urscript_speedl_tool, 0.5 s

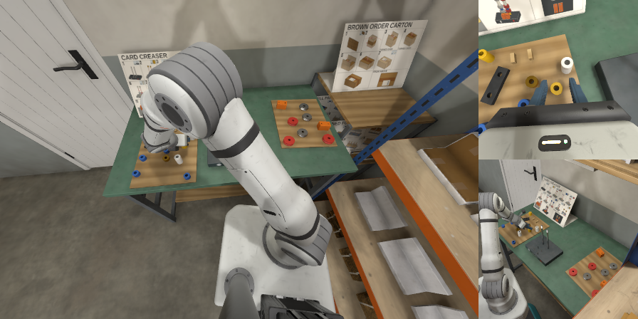R -264 580 469, 3 77 64, 100 -1 -4, 43. Base. Camera 646, 0 85 53, 100 0 0

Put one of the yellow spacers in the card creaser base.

speedl(in_tool([-0.004, -0.015, 0.011, 0.00, 0.00, -0.02]), a=5)
rq_move(155)
set_base([0.000, 0.000, 0.000])
